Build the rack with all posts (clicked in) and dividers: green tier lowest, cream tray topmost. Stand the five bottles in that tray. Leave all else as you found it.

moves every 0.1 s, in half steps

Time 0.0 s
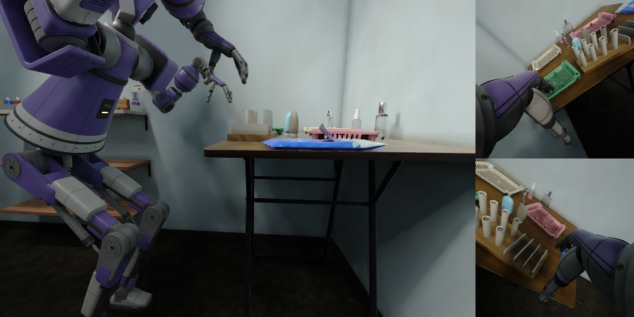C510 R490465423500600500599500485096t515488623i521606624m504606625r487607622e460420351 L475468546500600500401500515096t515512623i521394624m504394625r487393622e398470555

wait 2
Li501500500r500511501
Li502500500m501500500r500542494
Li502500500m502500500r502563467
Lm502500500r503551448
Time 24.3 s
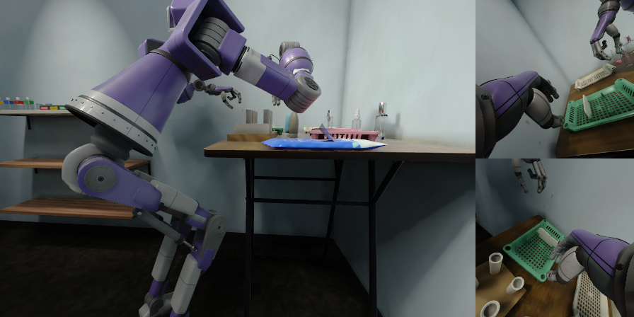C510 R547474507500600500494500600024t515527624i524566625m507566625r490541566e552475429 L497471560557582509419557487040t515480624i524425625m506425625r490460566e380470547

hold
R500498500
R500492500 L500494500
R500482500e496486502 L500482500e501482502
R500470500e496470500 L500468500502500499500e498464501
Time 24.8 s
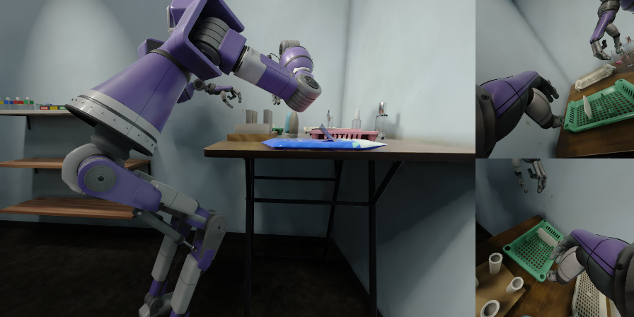C510 R547472507500600500494500600024t515527624i524566625m507566625r490541566e552474429 L497470560557582508419557487040t515480624i524425625m506425625r490460566e380468547

R500458500502500499500e495456498 L500458500e496450502
R500450500e497450499 L500450500e497444503
R500444500e498446501 L500444500e498442505
R498452501e498452501 L500452500e499448503
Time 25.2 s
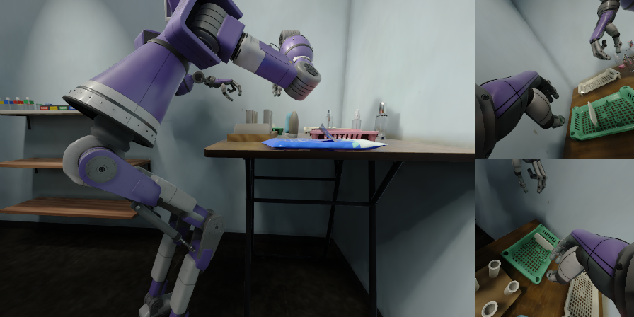C510 R547462507501600501494499600024t515527624i524566625m507566625r490541566e551464429 L497459560557582509419558487040t515480624i524425625m506425625r490460566e380457548

R498458501e497456499 L500458500e498454501
R500462500e495458498 L500462500e500458500
R500460500e495456498 L500458500e500456500
R500456500e497454497 L500456500e500454500
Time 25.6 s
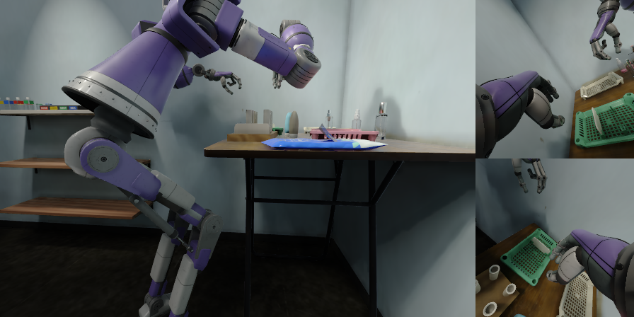C510 R547453507500600501494499600024t515527624i524566625m506566625r490541566e550454428 L497450560557582509419558487040t515480624i524425625m506425625r490460566e380448548

R500456500e497454499 L500456500e500456500
R500456500e497454499 L500456500e500456500
R500460500e495458498 L500460500e500458500
R500456500e495454498 L500456500e500456500
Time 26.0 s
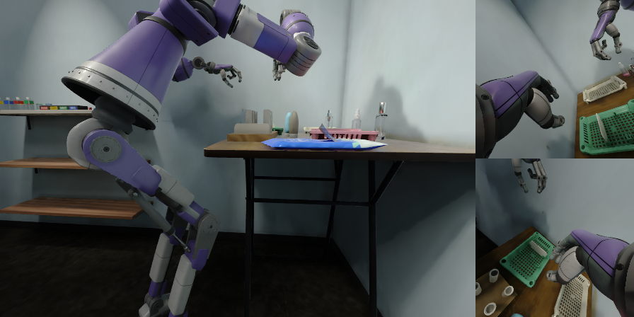C510 R547444507500600501494499600024t515527624i524566625m507566625r490541566e550445428 L497441560557582509419558487040t515480624i524425625m506425625r490460566e379439548

R500454500e495452498 L500454500e500454500
R500456500e495452498 L500456500e499456498
R500458500e494454496 L500458500e499458498
R500460500e494454496 L500460500e501458497
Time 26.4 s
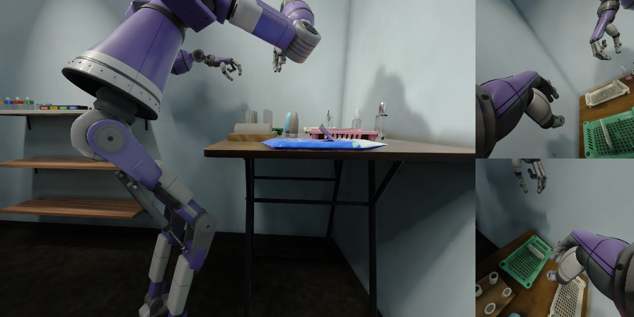C510 R547435507500600501494499600024t515527624i524566625m507566625r490541566e548435428 L497432560557582509419558487040t515480624i524425625m506425625r490460566e380429548

R500466500e491458493 L500466500e500460496
R500480500e490466491 L500478500e500466494
R500496500498500501500 L502494499e498482496
hold
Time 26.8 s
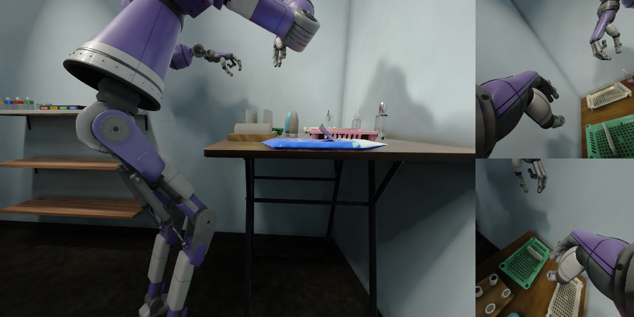C510 R547430507500600501494499600024t515527624i524566625m507566625r490541566e547428426 L497427560557582509419558487040t515480624i524425625m506425625r490460566e379423547

L501502502
L499496503500500500500
R500496500
hold
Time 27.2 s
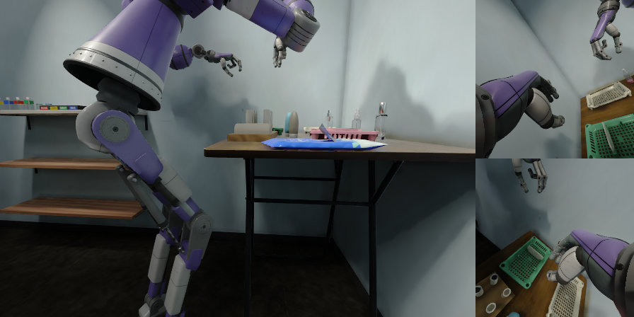C510 R547430507500600500494500600024t515527624i524566625m507566625r490541566e547428426 L497428561557582509419557487040t515480624i524425625m506425625r490460566e379423547

B499503496
B498510487
B497517477
B496524468
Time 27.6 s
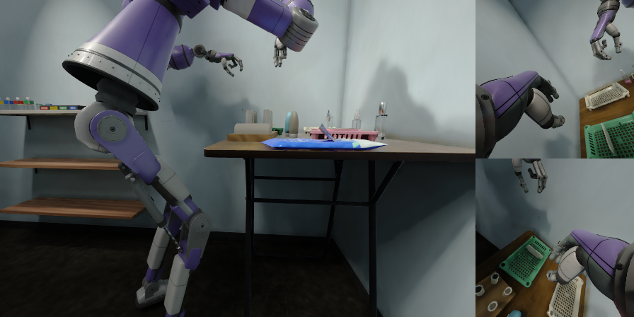C510 R547430505500600500497500600024t515527624i524566625m507566625r490541566e544428425 L499428560557582507419557490040t515480624i524425625m506425625r490460566e380423551

B495530461
B494534456
B494535454
B494533455
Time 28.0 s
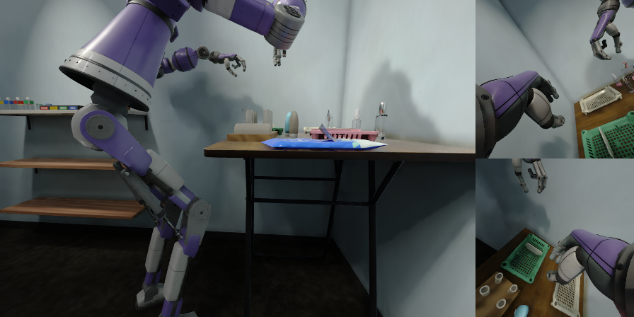C510 R545430501500600500509500600024t515527624i524566625m507566625r490541566e532428421 L504428561557582500418557500040t515480624i524425625m506425625r490460566e385423566

B495530460
B496525466
R502500499 B497518475
B498510485
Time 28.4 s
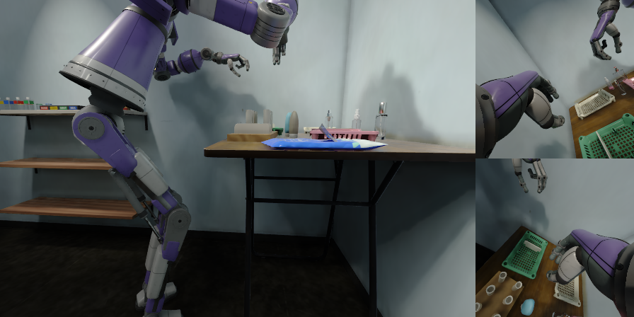C510 R543430497500600500519500598024t515527624i524566625m507566625r490541566e522428418 L508428561557582494419558508040t515480624i524425625m506425625r490460566e390423577

hold
hold
hold
L500500500
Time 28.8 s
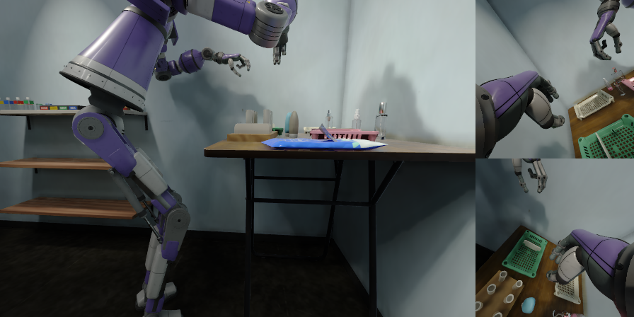C510 R543430496500600500520500598024t515527624i524566625m507566625r490541566e521428418 L509428560557582494419557509040t515480624i524425625m506425625r490460566e391423578

hold
hold
hold
R494512485t500501500i500498500m500498500
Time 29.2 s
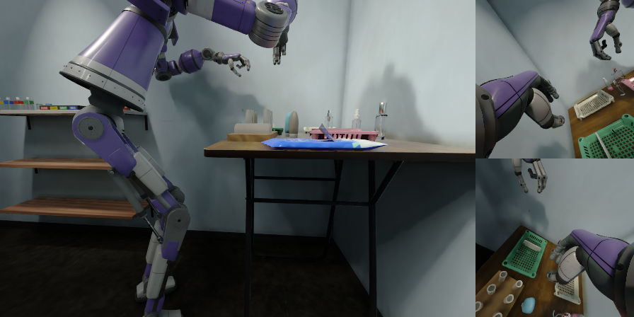C510 R543430496500600500520500598024t515527624i524566625m507566625r490541566e521428418 L509428560557582494419558509040t515480624i524425625m506425625r490460566e391423578

R485528469i500499500m500499500
R477546449t501507499i500496499m500496499r500500499
R470556437t500501500i500499500m500499500r500499500
R466562429t501506499i500496499m500497499r500500499
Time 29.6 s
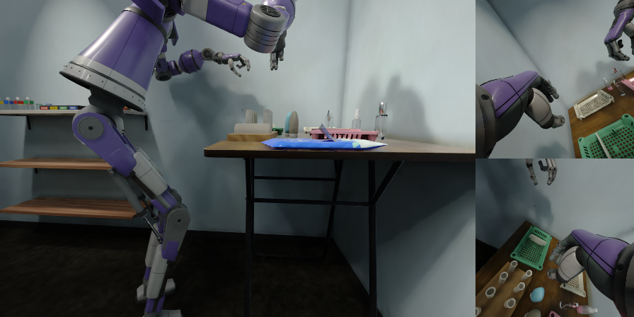C510 R538440485500600500520500598017t515531624i524563625m506563625r490540566e518435407 L509428560557582494419558509040t515480624i524425625m506425625r490460566e391423578

R466566428t500499501i500500501m500500501r500500501
R465568426t500503500i500499500m500498500r500501500
R463566427t501509498i499496499m500495499r500500498
R464564428t500499500i500500499m499500500r500500501
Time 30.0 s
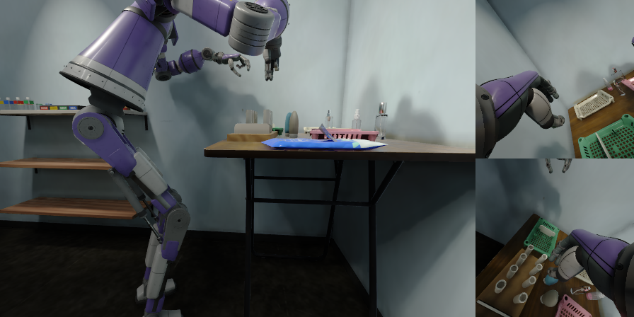C510 R530454470501600500520499598008t516537623i523560625m506560625r490541565e507443388 L509428560557582494419558509040t515480624i524425625m506425625r490460566e391423578

R466566428i500501501m500502501r500499501
R465568426i501503501m500503501
R464568424
R463566427
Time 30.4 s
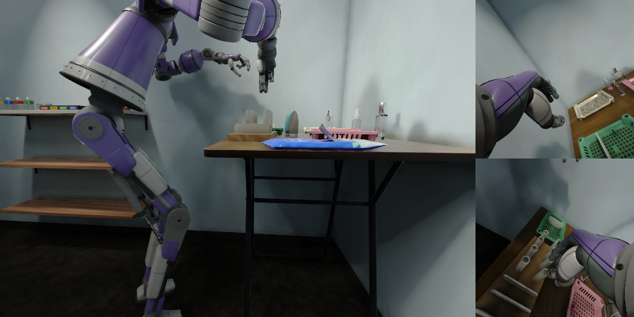C510 R523468454501600500520499598016t515531624i524563625m506563626r490540566e493443369 L509428560557582494419558509040t515480624i524425625m506425625r490460566e391423578

R464566428e424468421
R465568426e424460427
R465566426e428456437
R464566428
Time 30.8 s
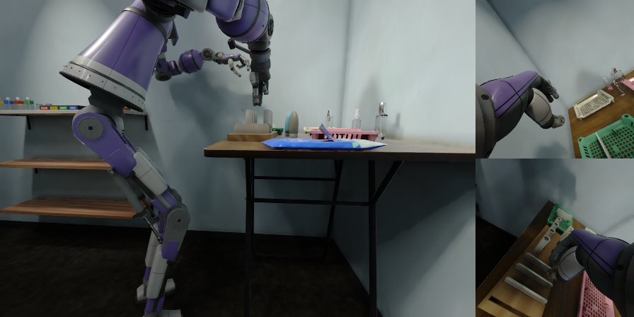C510 R516481439501600501520499598016t515531624i524563625m506563626r490540566e477435353 L509428560557582494419558509040t515480624i524425625m506425625r490460566e391423578

R466564434
R476556452
R487546473
R494530490
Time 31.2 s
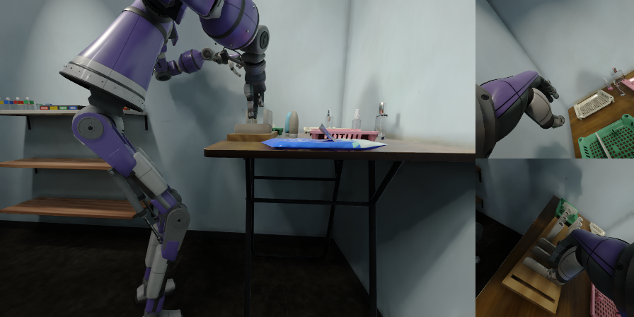C510 R512492431500600501520499598016t515531624i524563625m506563626r490540566e467432348 L509428560557582494419558509040t515480624i524425625m506425625r490460566e391423578

R497516497
R498508501
R500504500
hold
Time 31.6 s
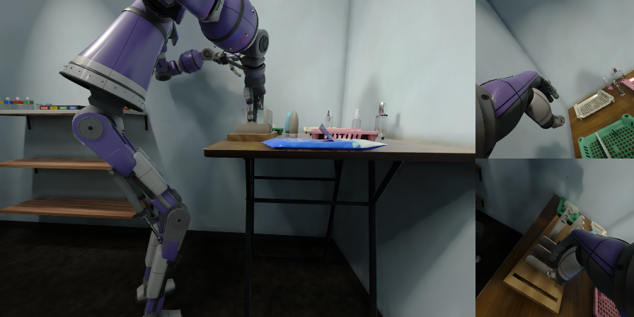C510 R512493431500600500520500598016t515531624i524563625m506563626r490540566e466433348 L509428560557582494419558509040t515480624i524425625m506425625r490460566e391423578

hold
hold
R503518501t500504500i500495500m500494500
R504534500
R504540500t500504500i500495500m500494500
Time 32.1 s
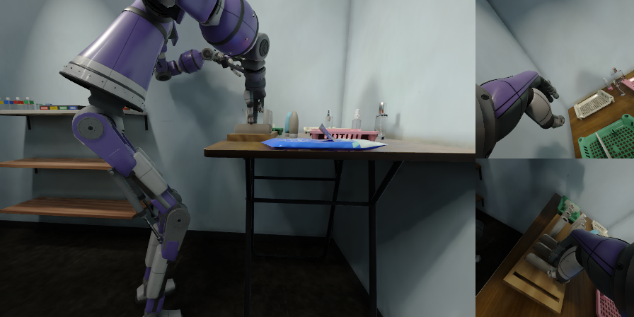C510 R512497431500600500520500598010t515534624i524560626m506558626r490540566e466434349 L509428560557582494419558509040t515480624i524425625m506425625r490460566e391423578

R500534500t500504501i500494500m500494500
R498522501t500503500i500495500m500494500
Rt500504500i499494500
Rt500504499i499498499m500498499
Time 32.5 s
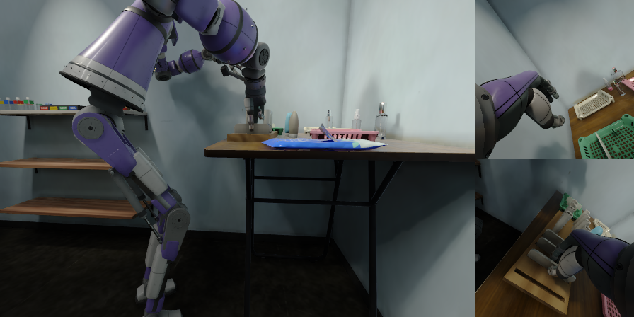C510 R512501431500600500520500598002t515536625i524554626m506553626r490540566e466437350 L509428560557582494419558509040t515480624i524425625m506425625r490460566e391423578

Rt501512496i499496498m499496497r500501498
Rt502518493i498493497m499493496r500500497
Rt502519492i498492496m499492495r500500497
Rt502518493i498491496m500490495r500500497
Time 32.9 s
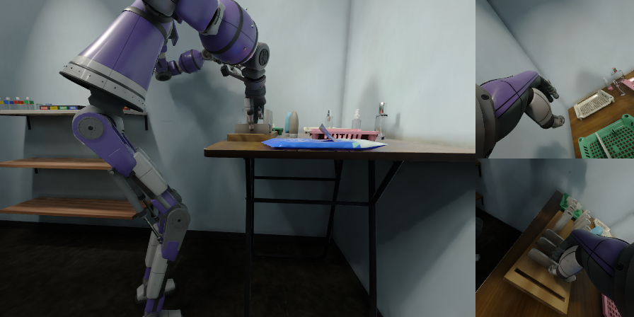C510 R512501431500600500520500598000t515539624i524554625m506553625r490540564e466437350 L509428560557582494419558509040t515480624i524425625m506425625r490460566e391423578

Rr500500497
R500498500r500500497
R500490500r500500497
R500480500
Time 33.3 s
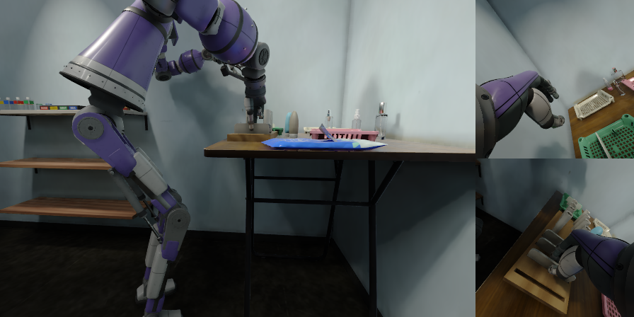C510 R512501431500600500520500598000t516538624i524554625m508553625r490540560e466436350 L509428560557582494419558509040t515480624i524425625m506425625r490460566e391423578

R500466500t501518493r500501497
R501454502
R504440516
R509432531499498503500i498492497r500501499
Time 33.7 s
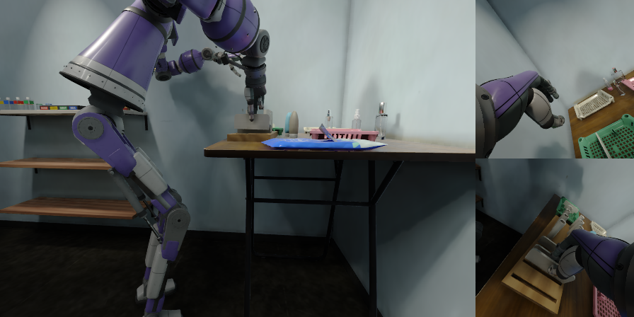C510 R513491432500600500520500598000t516538624i524554625m508553625r490541557e468432348 L509428560557582494419558509040t515480624i524425625m506425625r490460566e391423578

R513426553e554504521
R516428571500496500500e564526539
R520434585r500501499e570550560
R522444589500496500500e575560577
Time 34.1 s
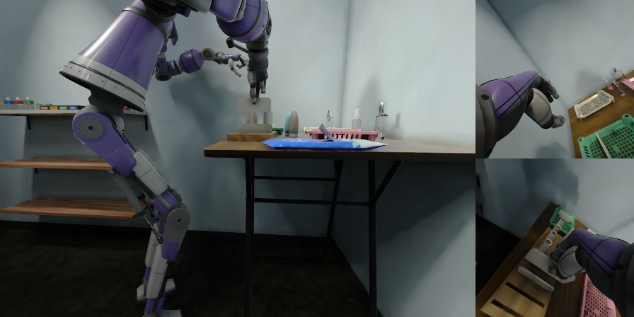C510 R516477445500600499518501598000t516538624i524554625m508553625r490542556e481436356 L509428560557582494419557509040t515480624i524425625m506425625r490460566e391423578

R525454596502496499500e575564597
R525466602502496499500
R524480605502496499500
R524490605502496499500
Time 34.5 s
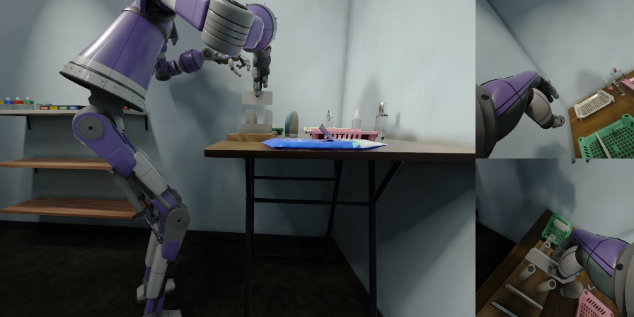C510 R520470466499600500515501599000t516538624i524554625m508553625r490543556e496448377 L509428560557582494419557509040t515480624i524425625m506425625r490460566e391423578

R525498607502494499500
R525502607
R524506605502496499500
R524510605502496499500
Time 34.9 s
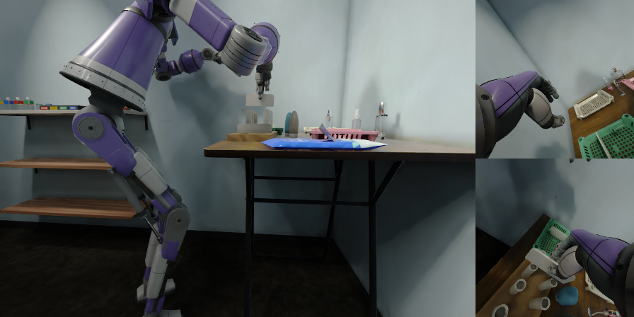C510 R525470488499600500512500599000t516538624i524554625m508553625r490543556e504452400 L509428560557582494419557509040t515480624i524425625m506425625r490460566e391423578

R526518604502496499500
R524526600501496497500
R523534599501496497500
R523540597502496499500
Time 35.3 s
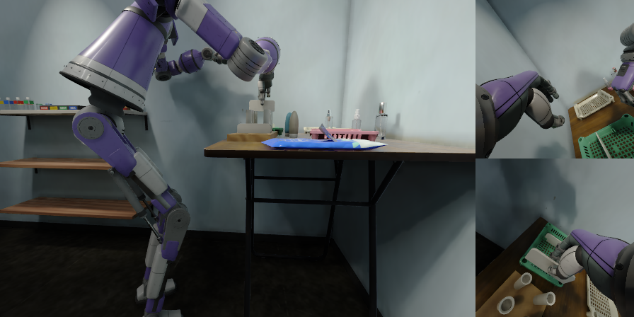C510 R530475509500600499508501600000t516538624i524554625m508553625r490543556e507452420 L509428560557582494419557509040t515480624i524425625m506425625r490460566e391423578

R525546596
R524550594502498499500
R521550587502496499500
R520550579
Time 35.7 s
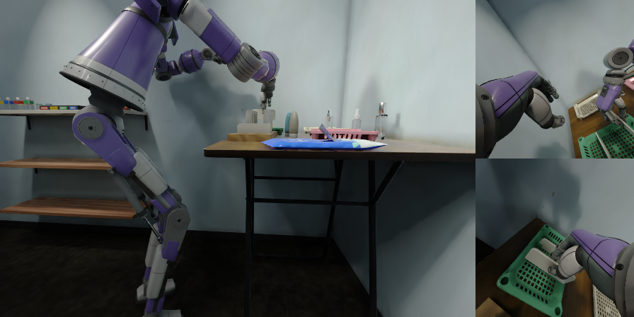C510 R534485529499600499505501600000t516538624i524554625m508553625r490543556e506449439 L509428560557582494419557509040t515480624i524425625m506425625r490460566e391423578

R513550551
R507548521
R503534503
R502518499
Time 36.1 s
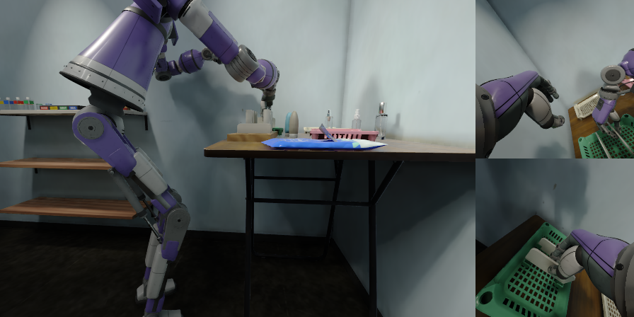C510 R536494535499600500505500600000t516538624i524554625m508553625r490543556e503448446 L509428560557582494419558509040t515480624i524425625m506425625r490460566e391423578

R502508499
hold
R502502499
hold
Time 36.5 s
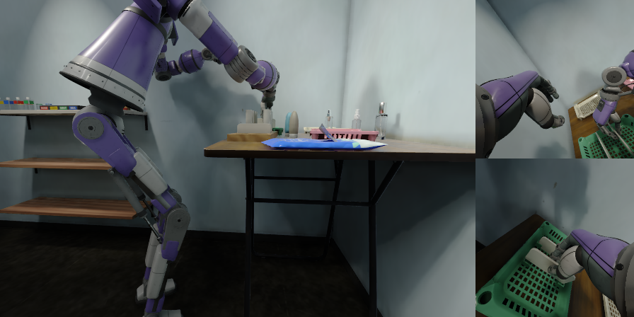C510 R536495535499600500505500600000t516538624i524554625m508553625r490543556e503448446 L509428560557582494419558509040t515480624i524425625m506425625r490460566e391423578

Rt502518493m497489494
hold
R500500500499500498500
R501500497501498497500i498492497m501492496
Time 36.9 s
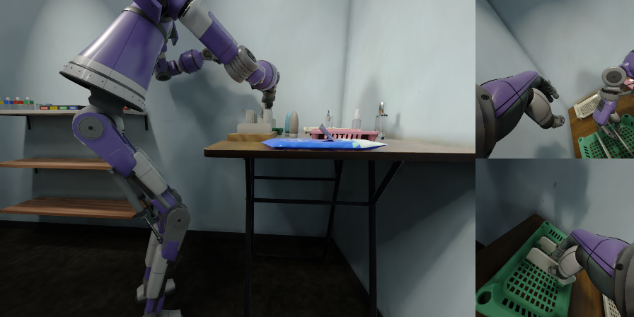C510 R536495536500600500505500600000t515538624i524554625m504552625r490543556e503448446 L509428560557582494419558509040t515480624i524425625m506425625r490460566e391423578

R503500497502498495500
R505502496
R502504499m499491495
R500508500
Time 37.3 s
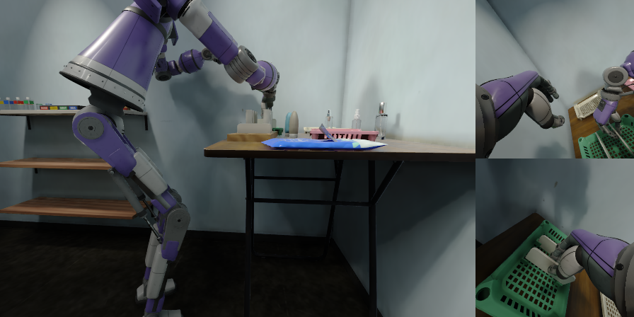C510 R537495535502600501504499600000t516538624i524554625m507553625r490543556e503449445 L509428560557582494419558509040t515480624i524425625m506425625r490460566e391423578

R498510501
R500512500
R500512500
R500512500
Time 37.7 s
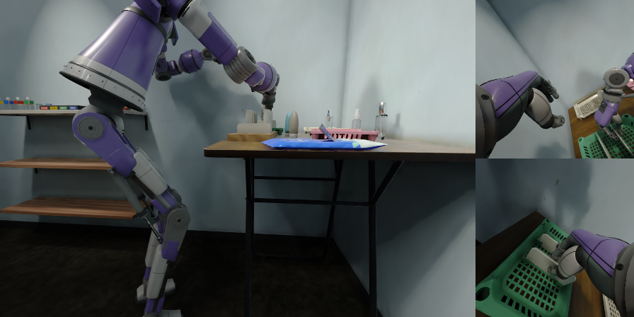C510 R537497535502600501504498600000t516538624i524554625m506552625r490543556e503449445 L509428560557582494419558509040t515480624i524425625m506425625r490460566e391423578

R500514500
R502518499
R501520497
R502500499500500500500
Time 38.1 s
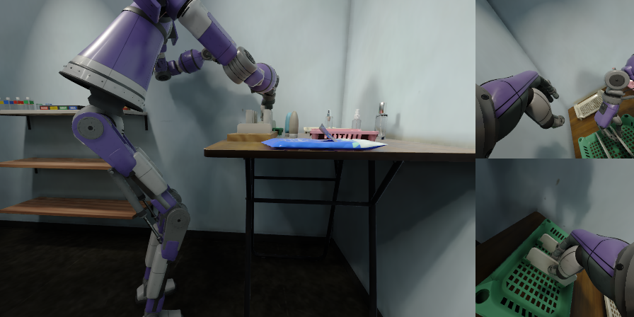C510 R537498536502600502504498600000t516539624i524554625m506552625r490543556e502449446 L508428560557582494419558509040t515480624i524425625m506425625r490460566e391423578

R503498497
Rt501517494
hold
hold
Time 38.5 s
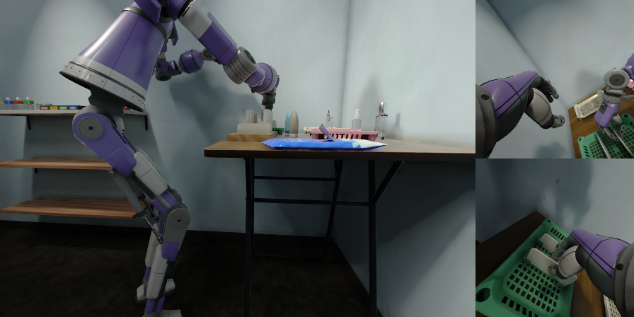C510 R537498535502600502504498600000t516539624i524554626m506553625r490543556e502449446 L509428560557582494419558509040t515480624i524425625m506425625r490460566e391423578

hold
hold
R501506497
R501510497
R499514498
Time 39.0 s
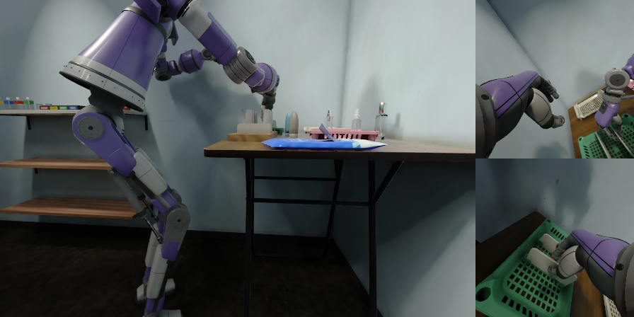C510 R537498535503600502504498600000t516539624i524554626m506553625r490543556e502449445 L508427560557582494419558509040t515480624i524425625m506425625r490460566e391423578

R499516498
hold
R501514497
R501516497
hold
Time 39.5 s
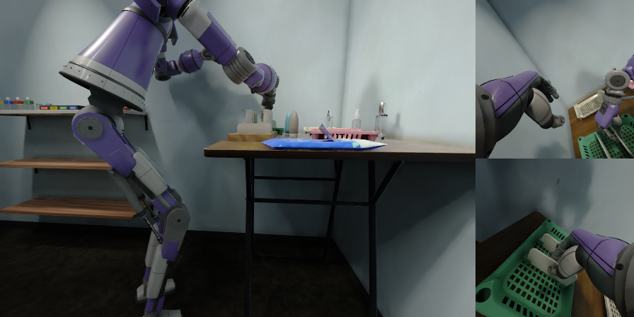C510 R537499536503600503504497600000t516539624i524554625m506552624r490543556e502449446 L508428560557582494419558509040t515480624i524425625m506425625r490460566e391423578

hold
R502510499t500517494m499492497
R502506504
R502506504
hold
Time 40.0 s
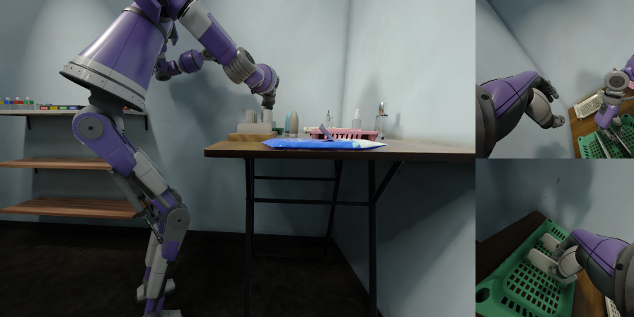C510 R537499536502600502504498600000t515539624i524554625m506553625r490543556e502449446 L509428560557582494419558509040t515480624i524425625m506425625r490460566e391423578

hold
hold
hold
R500506500
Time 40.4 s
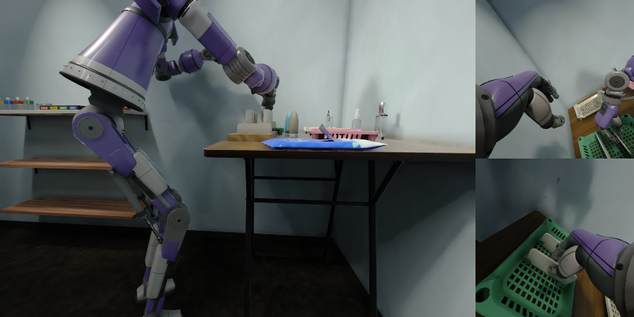C510 R537499536502600502504498600000t515539624i524554625m506553625r490543556e502449447 L509428560557582494419558509040t515480624i524425625m506425625r490460566e391423578

R500510500
R500514500
R498514501
R498516501
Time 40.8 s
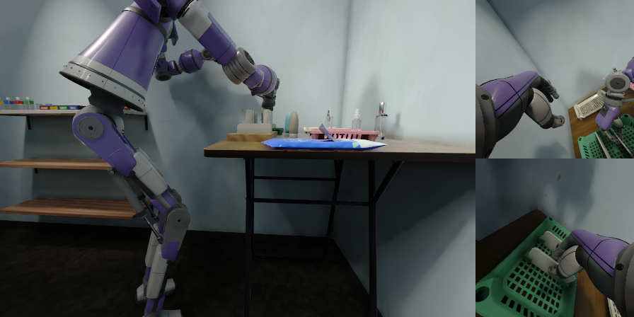C510 R537501536502600502504498600000t515539624i524554625m506553626r490543556e501449447 L509428560557582494419558509040t515480624i524425625m506425625r490460566e391423578

R498512501
R497510499500500500500
R500500500
hold
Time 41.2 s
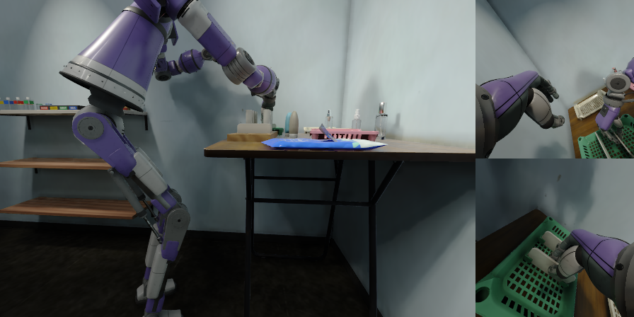C510 R537501536502600502504498600000t515539624i524554625m506553626r490543556e501450447 L509428560557582494419558509040t515480624i524425625m506425625r490460566e391423578

hold
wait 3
R498502501
R497506499
R497508499
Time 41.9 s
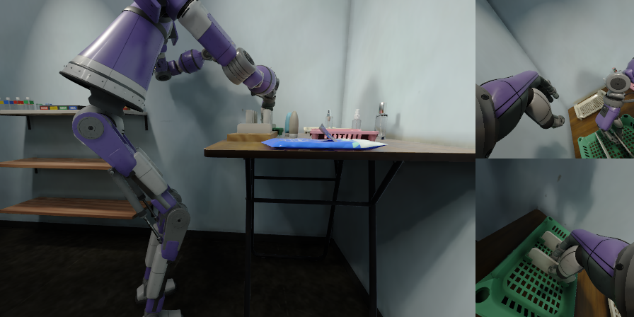C510 R537501536502600502504498600000t515539624i524554625m506553626r490543556e501450447 L509428560557582494419558509040t515480624i524425625m506425625r490460566e391423578

R499508498
R500510500
hold
R499510498
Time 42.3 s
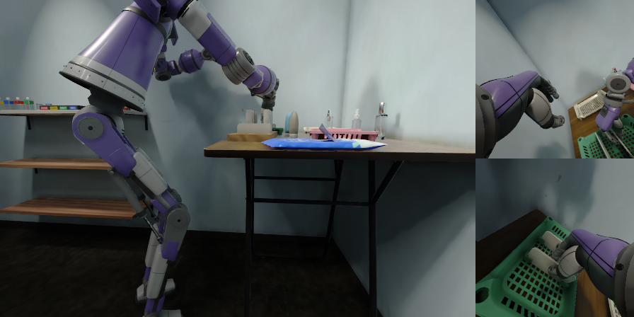C510 R537501536503600502504497600000t515539624i524554625m506553626r490543556e501450447 L508428560557582494419558509040t515480624i524425625m506425625r490460566e391423578

hold
hold
R499508498t500511496i499495498m500495497 L503510481502502504500t500499500i500501500m500501500
R497506499500500500500t500502500i500499500m500499500 L505522459501504508500t500493499i500504499m500503499r500500499
R497504499t500499500i500501500m500501500 L507536434504506514500t500498500i500502500m500502500r499500500
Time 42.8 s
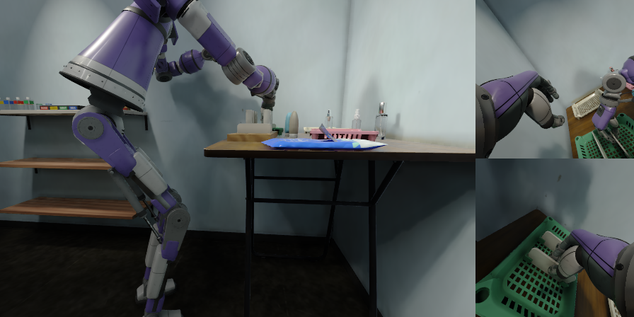C510 R537501536503600503504497600001t515538624i524554625m506553626r490543556e501450447 L509430556555583494417555510037t515479624i524427625m506427625r490460566e393425578

R499498498t500499500i500502500m500502500 L508544419504508516500t500494499i500503499m500503499r500500499
R499480498t500498500i500502500m500502500 L507548408505510517500t500502501i500500501m500500501r500500501
R500458496t500498500i500503500m500503500 L508552404506510519500
R506438474506506498500t500493500i500507500m500508500r500499503 L510552403506510519500
